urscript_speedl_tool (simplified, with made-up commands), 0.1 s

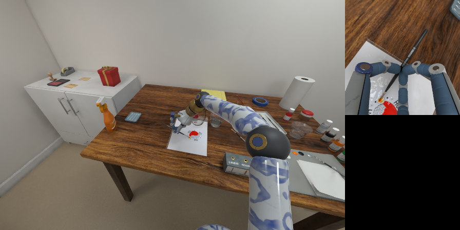R 9 524 545, -54 84 7, 13 0 99, 3, tips 0 -13 132, 7 5 133, -6 5 133. Base. Camera 580, 0 61 79, 100 0 0

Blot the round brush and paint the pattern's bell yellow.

speedl(in_tool([0.008, 0.022, 0.004, 0.00, 0.00, 0.00]), a=5)
rq_move(255)
set_thumb([0.000, 0.000, 0.000])
set_index([0.000, 0.000, 0.000])
set_middle([0.000, 0.000, 0.000])
set_base([0.000, 0.000, 0.00])
